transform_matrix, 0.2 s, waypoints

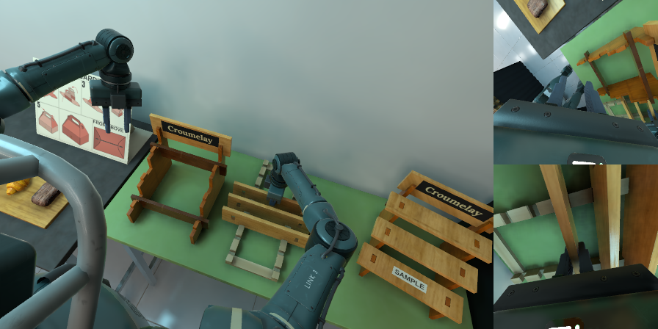R 573 -310 57, 0 0 -100, -98 20 0, 12. L 549 157 335, -28 13 -95, 49 -83 -25, 34. Base. Camera 65 -201 859, 63 0 -78, 12 -99 9
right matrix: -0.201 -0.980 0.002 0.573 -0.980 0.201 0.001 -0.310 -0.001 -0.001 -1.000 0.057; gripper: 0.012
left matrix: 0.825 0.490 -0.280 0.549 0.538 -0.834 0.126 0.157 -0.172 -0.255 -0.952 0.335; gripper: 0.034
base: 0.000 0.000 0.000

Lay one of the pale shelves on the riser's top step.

right matrix: -0.202 -0.979 0.002 0.573 -0.979 0.202 0.001 -0.310 -0.001 -0.002 -1.000 0.059; gripper: 0.000
